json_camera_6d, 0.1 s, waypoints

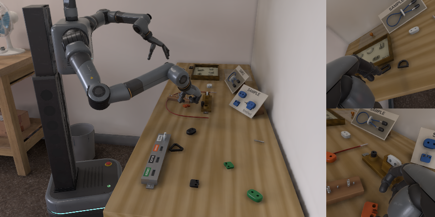R 126 -34 1460, -18 68 71, 94 -10 33, 26, tips 17 17 108, 27 75 109, 6 43 75, -13 40 66. L -30 -323 1832, 2 91 40, -98 9 -16, 96, tips 17 13 122, 29 -106 123, 6 -107 125, -18 -107 121. Base. Camera 592, -2 -91 -40
{"right": {"position": [0.126, -0.034, 1.460], "rotation": [-0.294, -0.727, 0.621, 0.939, -0.098, 0.330], "gripper": 0.026, "thumb": [0.017, 0.017, 0.108], "index": [0.027, 0.075, 0.109], "middle": [0.006, 0.043, 0.075], "ring": [-0.013, 0.040, 0.066]}, "left": {"position": [-0.030, -0.323, 1.832], "rotation": [0.181, 0.394, -0.901, -0.983, 0.088, -0.160], "gripper": 0.096, "thumb": [0.017, 0.013, 0.122], "index": [0.029, -0.106, 0.123], "middle": [0.006, -0.107, 0.125], "ring": [-0.018, -0.107, 0.121]}, "base": [0.000, 0.000, 0.000]}

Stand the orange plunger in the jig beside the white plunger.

{"right": {"position": [0.126, -0.029, 1.463], "rotation": [-0.288, -0.728, 0.623, 0.942, -0.097, 0.322], "gripper": 0.026, "thumb": [0.017, 0.018, 0.108], "index": [0.026, 0.075, 0.109], "middle": [0.006, 0.043, 0.075], "ring": [-0.013, 0.041, 0.066]}, "left": {"position": [-0.030, -0.323, 1.832], "rotation": [0.181, 0.395, -0.901, -0.983, 0.088, -0.160], "gripper": 0.096, "thumb": [0.017, 0.013, 0.122], "index": [0.029, -0.106, 0.123], "middle": [0.006, -0.107, 0.125], "ring": [-0.018, -0.107, 0.121]}, "base": [0.000, 0.000, 0.000]}
